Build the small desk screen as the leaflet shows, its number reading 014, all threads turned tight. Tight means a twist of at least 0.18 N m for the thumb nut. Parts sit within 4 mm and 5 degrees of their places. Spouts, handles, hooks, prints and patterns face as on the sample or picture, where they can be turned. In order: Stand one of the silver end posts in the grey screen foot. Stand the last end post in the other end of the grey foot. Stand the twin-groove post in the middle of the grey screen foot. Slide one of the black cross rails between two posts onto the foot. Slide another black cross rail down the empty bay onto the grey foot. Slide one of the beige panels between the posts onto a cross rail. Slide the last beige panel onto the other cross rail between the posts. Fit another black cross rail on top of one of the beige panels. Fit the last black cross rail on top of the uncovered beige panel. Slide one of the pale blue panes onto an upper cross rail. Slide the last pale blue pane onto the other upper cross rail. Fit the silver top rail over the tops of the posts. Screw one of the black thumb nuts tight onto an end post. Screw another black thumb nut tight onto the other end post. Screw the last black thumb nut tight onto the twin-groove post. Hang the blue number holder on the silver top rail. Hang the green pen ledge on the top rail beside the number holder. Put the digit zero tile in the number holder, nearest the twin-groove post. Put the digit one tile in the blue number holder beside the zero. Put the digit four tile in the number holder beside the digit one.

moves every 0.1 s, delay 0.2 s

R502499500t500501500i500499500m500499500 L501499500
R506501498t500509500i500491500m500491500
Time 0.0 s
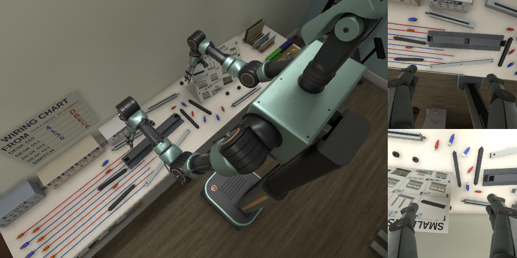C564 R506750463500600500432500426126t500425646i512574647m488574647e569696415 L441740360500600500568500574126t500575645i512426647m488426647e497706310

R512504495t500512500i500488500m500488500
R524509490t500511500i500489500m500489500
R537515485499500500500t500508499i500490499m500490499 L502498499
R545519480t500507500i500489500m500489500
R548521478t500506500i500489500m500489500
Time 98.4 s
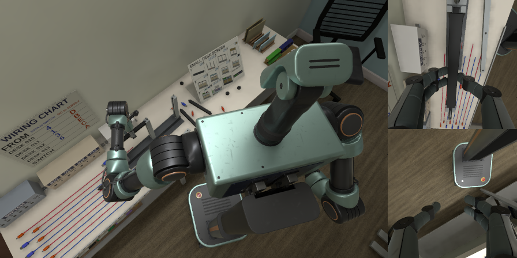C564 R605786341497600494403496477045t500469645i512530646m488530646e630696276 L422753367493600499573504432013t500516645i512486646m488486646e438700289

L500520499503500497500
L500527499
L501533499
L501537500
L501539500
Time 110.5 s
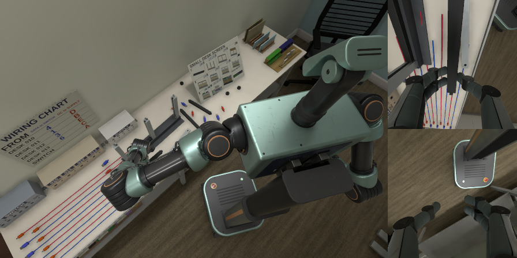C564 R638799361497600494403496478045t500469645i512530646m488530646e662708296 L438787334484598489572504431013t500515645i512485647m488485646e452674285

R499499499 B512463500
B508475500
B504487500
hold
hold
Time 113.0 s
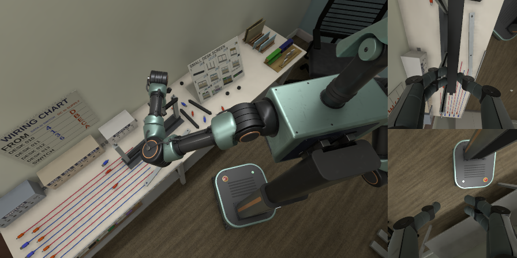C564 R659799374497600494403496478045t500469645i512530646m488530646e683708308 L457741391484598488572504431013t500515645i512485647m488485646e472688319

L500501500
hold
L501499500
hold
hold
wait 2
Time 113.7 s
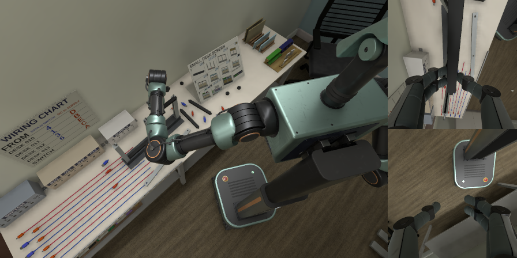C564 R659799374497600494403496478045t500469645i512530646m488530646e683708308 L455742393484598488572504431013t500515645i512485647m488485646e474692321

L501499499
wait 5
L496501503501500500500
L491502506501500499500
L490503507501500499500
L491504507501500499500
L493505505
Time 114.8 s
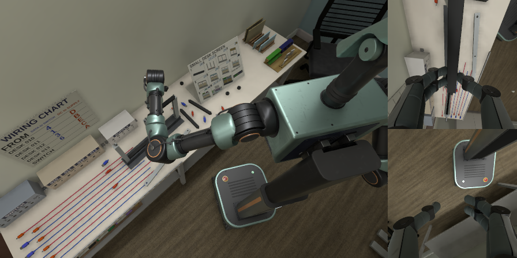C564 R659799374497600494403496478045t500469645i512530646m488530646e683708308 L452743395485598489572504431013t500515645i512485647m488485646e475693323

L497506502
L499506500
L500506499
L501506499
L501506500
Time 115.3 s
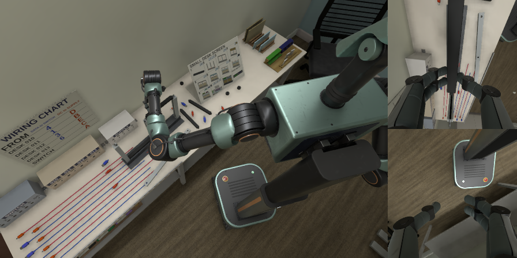C564 R659799374497600494403496478045t500469645i512530646m488530646e683708308 L449747396485598490572504431013t500515645i512485647m488485646e477696325

L502505501i500514494
L503504501
L503504501
L502505500
L500505499
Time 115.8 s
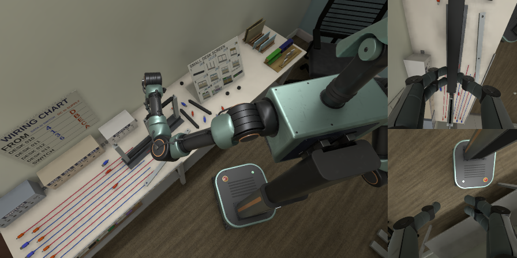C564 R659799374497600494403496478045t500469645i512530646m488530646e683708308 L450750397485598490572504431013t500515645i512485646m488485646e478698326

L500505498
hold
hold
hold
L501501500501500500500
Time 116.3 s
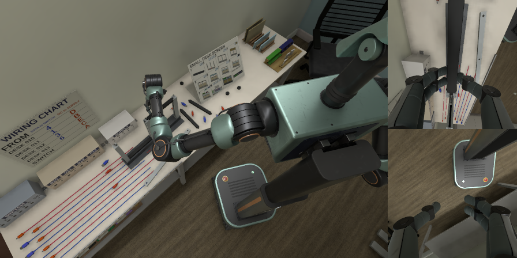C564 R659799374497600494403496478045t500469645i512530646m488530646e683708308 L450753397485598490572504431013t500515645i512485646m488485646e479700326

L501504500502500499500
L500509499502500498500
L500515498503500498500
L500524498
L501531499502500499500
L501536500
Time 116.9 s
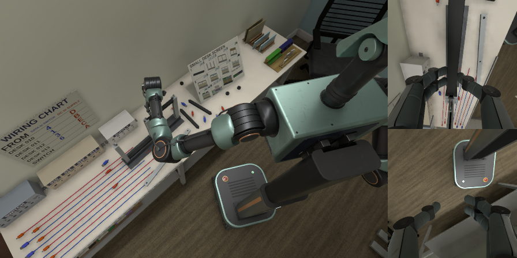C564 R659799374497600494403496478045t500469645i512530646m488530646e683708308 L450757397487599493573505431013t500515645i512485646m488485646e480700324

L501538500
L501538500
L501538500
L501539500
L501539500
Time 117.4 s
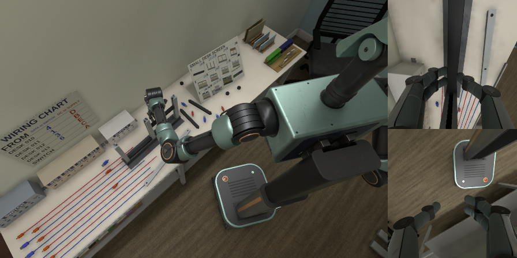C564 R659799374497600494403496478045t500469645i512530646m488530646e683708308 L450776396489599494573505431013t500515645i512485646m488485646e487709327

L501538499
L501536500
L501531500
L501523500
L501515499
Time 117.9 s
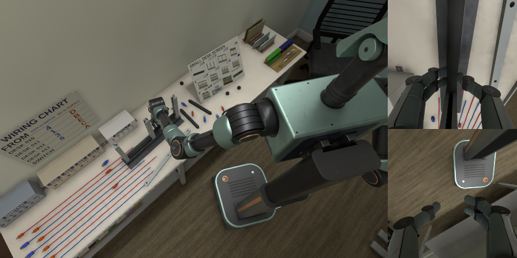C564 R659799374497600494403496478045t500469645i512530646m488530646e683708308 L450797396489599494573505431013t500515645i512485646m488485646e495715335

L501508499
L500503499
hold
hold
hold
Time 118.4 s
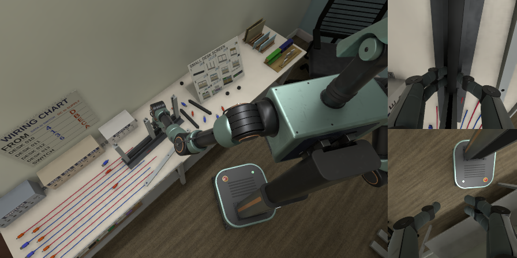C564 R659799374497600494403496478045t500469645i512530646m488530646e683708308 L450805397488599495573505431013t500515645i512485646m488485646e498716339

Lt500492497i500507497m500507498
L500500500t500499500i500500501m500501500
Lt500501500i500499500m500498500
L501499499t500503500i500498500m500497500
Lt500504500i500496500m500496500
L500498499t500508500i500492500m500493500
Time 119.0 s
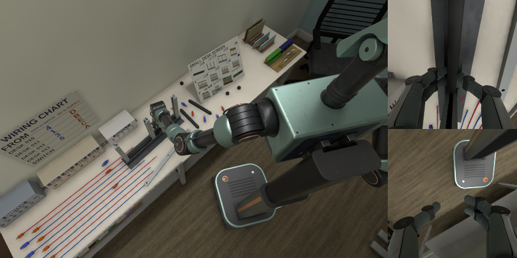C564 R659799374497600494403496478045t500469645i512530646m488530646e683708308 L450804397488599495573505431016t500516645i512484647m488483647e498716339

L500492500i500491500
L502484500i500494500
L506477499500503500500i500498500
L512472497499508500500
L520471497499513499500i500501500
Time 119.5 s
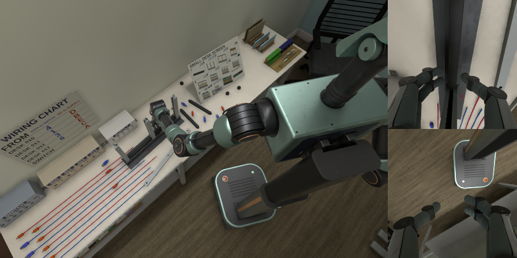C564 R659799374497600494403496478045t500469645i512530646m488530646e683708308 L450802397488599495573505431032t500525645i512475647m488476647e497716337

L526472496499517499500
L529474496498519499500
L530473496498520499500
L530474497498520499500
L530475497498520499500
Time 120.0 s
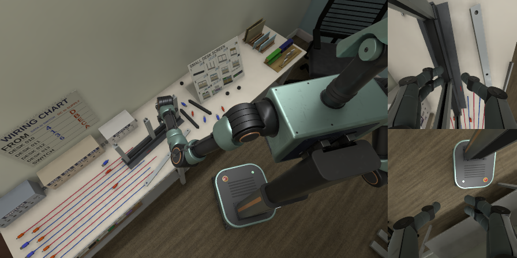C564 R659799374497600494403496478045t500469645i512530646m488530646e683708308 L462786395488599496551503414032t500525645i512476647m488476647e495715325

L530475497499519500500
L530475496499519500500
L530474496498520499500
L530474497498521499500
L529476497498519500500
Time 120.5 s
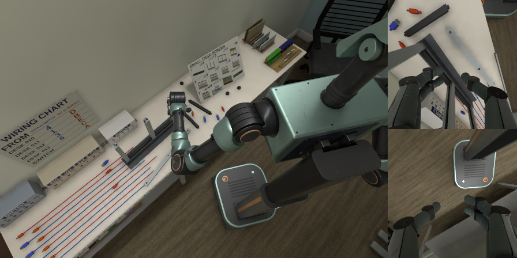C564 R659799374497600494403496478045t500469645i512530646m488530646e683708308 L477773394487599498517501401032t500525645i512476647m488476647e496715317

L528477497498518500500
L521482498499514499500
L514488498499509499500
L507493499499505500500
hold
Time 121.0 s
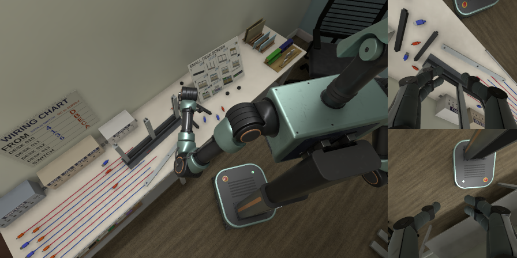C564 R659799374497600494403496478045t500469645i512530646m488530646e683708308 L491762393487599500486498401032t500525645i512476647m488476647e499716314

hold
hold
hold
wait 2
B504497499
B508492498
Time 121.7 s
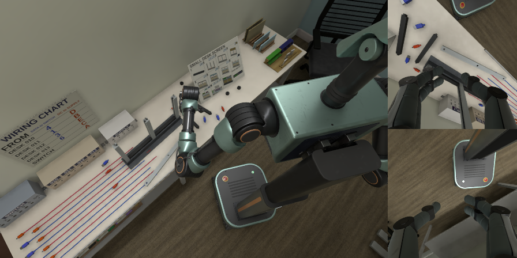C564 R659799374497600494403496478045t500469645i512530646m488530646e683708308 L492761393487599500483497401032t500525645i512476647m488476647e500717315

B513486496
B517482495
B521478494
B525474493
B529470492
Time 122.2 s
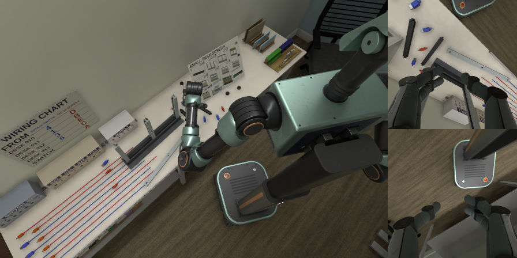C564 R664799380497600494402496479045t500469645i512530646m488530646e686708313 L497761401487599500482498402032t500525645i512476647m488476647e503717322

B533466491
B535462490
B538458489
B540457488
L502499500 B544454487
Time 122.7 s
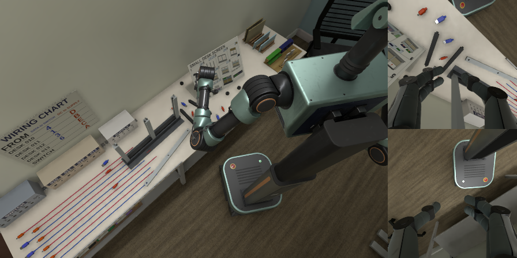C564 R678799398497600494402496482045t500469645i512530646m488530646e698708330 L512761424487599500479498402032t500525645i512476647m488476647e515717344

B546452487
B547450487
B549448486
B551445485
B551445485
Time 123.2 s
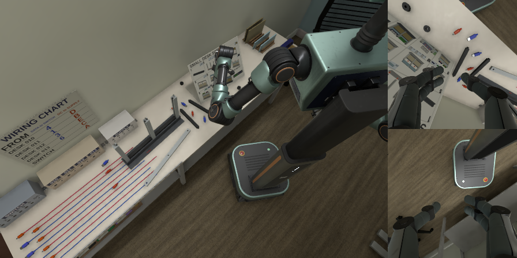C564 R701799424497600494401496487045t500469645i512530646m488530646e717708354 L536761458487599501474497403032t500525645i512476647m488476647e535717376

B551445485
B552444485
B552444485
B551445485
B550447485
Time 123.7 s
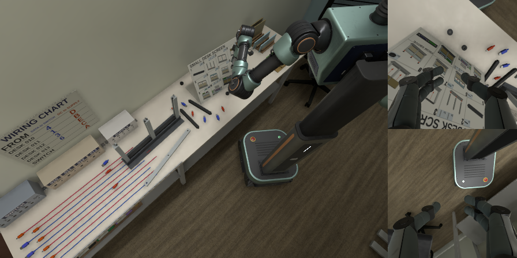C564 R728799452496600494400496492045t500469645i512530646m488530646e740708381 L566761495487599501469497405032t500525645i512476647m488476647e560717413

B549449486
B548449486
B547450487
B543454488
B541456488
